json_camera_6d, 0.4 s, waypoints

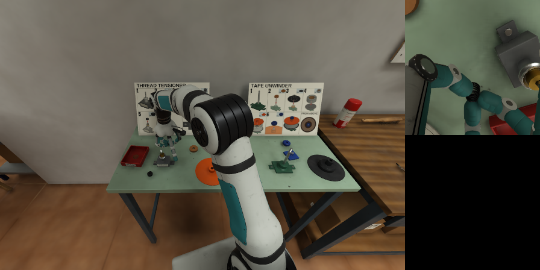R -169 48 816, 0 75 66, -99 8 -9, 11, tips 0 -13 132, 106 -35 135, 8 11 133, -8 11 132, -102 -33 138. Base. Head -17 41. Camera 645, 0 -75 -66
{"arm": {"position": [-0.169, 0.048, 0.816], "rotation": [0.122, 0.658, -0.743, -0.993, 0.078, -0.094], "gripper": 0.011, "thumb": [0.000, -0.013, 0.132], "index": [0.106, -0.035, 0.135], "middle": [0.008, 0.011, 0.133], "ring": [-0.008, 0.011, 0.132], "little": [-0.102, -0.033, 0.138]}, "base": [0.000, 0.000, 0.000], "head": [-0.300, 0.721]}

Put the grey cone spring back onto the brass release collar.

{"arm": {"position": [-0.189, 0.050, 0.743], "rotation": [0.122, 0.657, -0.744, -0.993, 0.079, -0.093], "gripper": 0.008, "thumb": [0.000, -0.012, 0.131], "index": [0.106, -0.035, 0.135], "middle": [0.007, 0.010, 0.132], "ring": [-0.007, 0.010, 0.131], "little": [-0.102, -0.033, 0.138]}, "base": [0.000, 0.000, 0.000], "head": [-0.299, 0.721]}
